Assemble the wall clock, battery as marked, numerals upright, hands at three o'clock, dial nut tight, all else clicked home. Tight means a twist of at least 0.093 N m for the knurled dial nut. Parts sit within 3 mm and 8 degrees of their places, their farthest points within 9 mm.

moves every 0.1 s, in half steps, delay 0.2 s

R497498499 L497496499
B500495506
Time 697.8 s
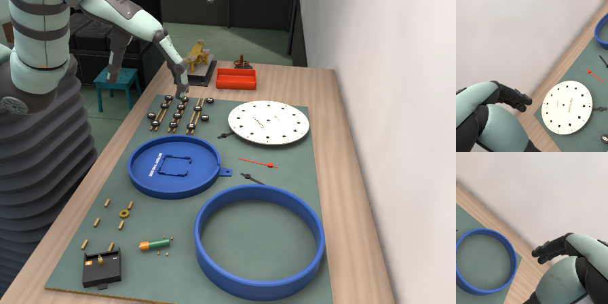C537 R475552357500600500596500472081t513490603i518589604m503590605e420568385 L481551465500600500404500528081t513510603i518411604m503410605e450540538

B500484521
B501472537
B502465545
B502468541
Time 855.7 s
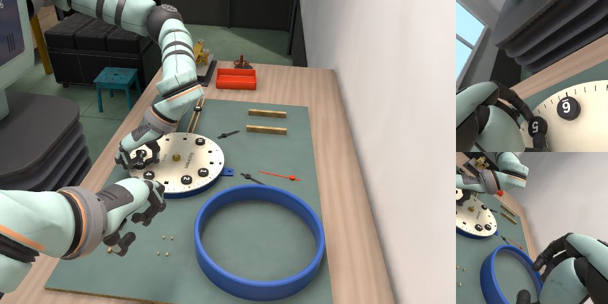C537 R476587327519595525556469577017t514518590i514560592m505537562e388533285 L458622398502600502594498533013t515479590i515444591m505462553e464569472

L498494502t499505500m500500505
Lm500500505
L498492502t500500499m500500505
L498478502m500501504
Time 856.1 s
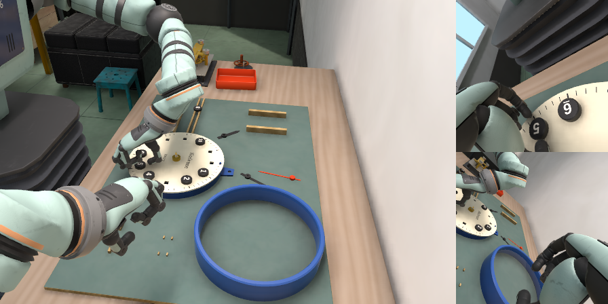C537 R476587327519595525556469577017t514518590i514560592m505537562e388533285 L457621398502600502594498533022t514485591i514438591m505462557e464569472

L499460506m500501504
L500452526500498500500
L501456550500496500500
L503472580498492502500
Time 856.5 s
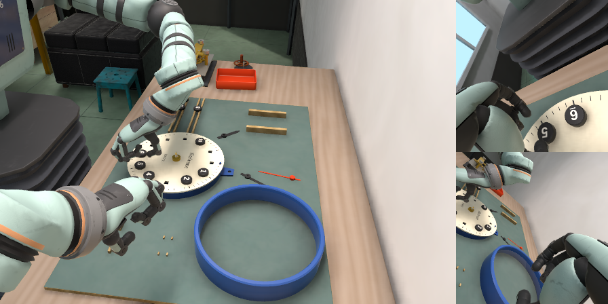C537 R476587327519595525556469577017t514518590i514560592m505537562e388533285 L458615400502600502594498534021t514484590i514437591m505464562e466565475

L504490606498490502500
L506498616498490502500
L504500617498490502500
L504500617500492502500
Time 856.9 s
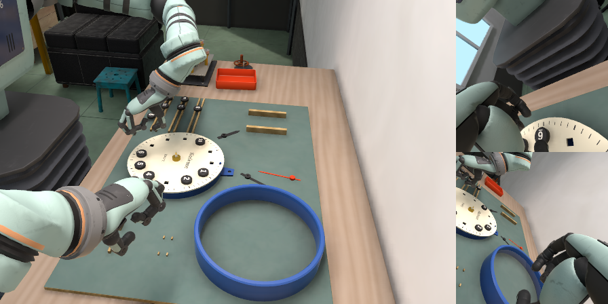C537 R476587327519595525556469577017t514518590i514560592m505537562e388533285 L459611421501600500591499540021t514484590i514437591m505464562e463563497

L506498616500492502500
L506500616500490502500
L504502617500490502500
L506502614498490502500
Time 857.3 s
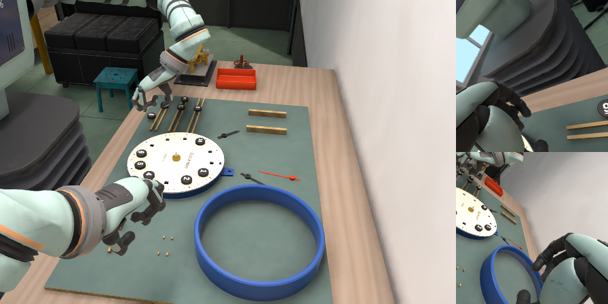C537 R476587327519595525556469577017t514518590i514560592m505537562e388533285 L460611446500600499588500547021t514484590i514437591m505464562e452559520

L504508606498492502500
L502528576500494502500
L501546540
L500548514
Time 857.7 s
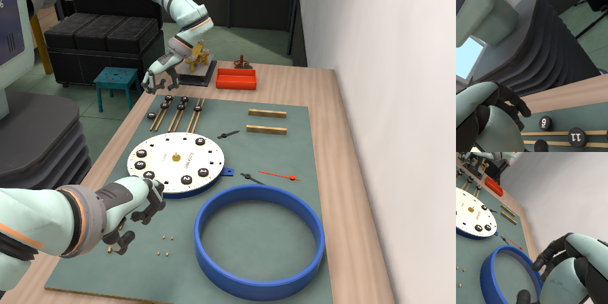C537 R476587327519595525556469577017t514518590i514560592m505537562e388533285 L461614467499600498585502553021t514484590i514437591m505464562e440556534

L499538504
L498520500
hold
hold
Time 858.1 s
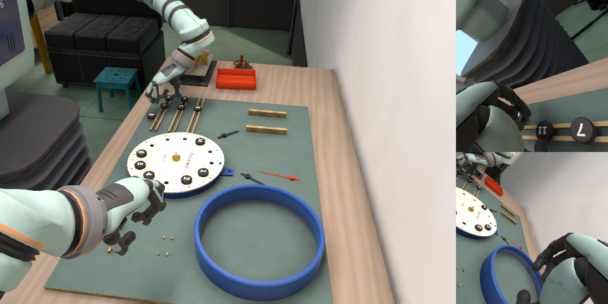C537 R476587327519595525556469577017t514518590i514560592m505537562e388533285 L462623469499600498585502553021t514484590i514437591m505464562e439560534

hold
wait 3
L500498500
hold
L498498500
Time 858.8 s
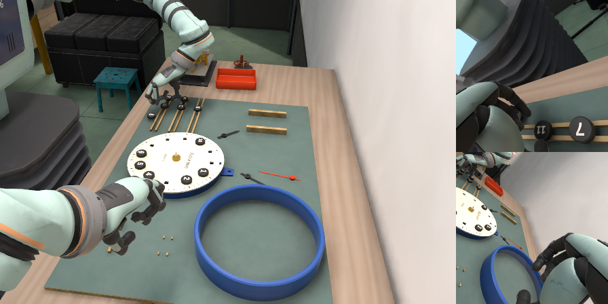C537 R476587327519595525556469577017t514518590i514560592m505537562e388533285 L461623469499600498585502553021t514484590i514437591m505464562e440560534

hold
hold
L496506501502498498500t500495500i500505500
L494512503501496496500
L496510503
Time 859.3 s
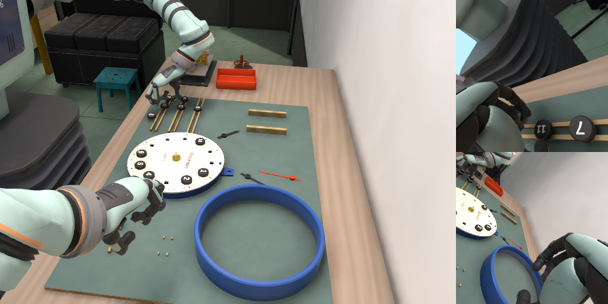C537 R476587327519595525556469577017t514518590i514560592m505537562e388533285 L461624469500600499585501553020t514483590i514438591m505464562e439561534

L498508500i500505500
Lt500498500i500505500
Li501505500
Lt500497500i500503500
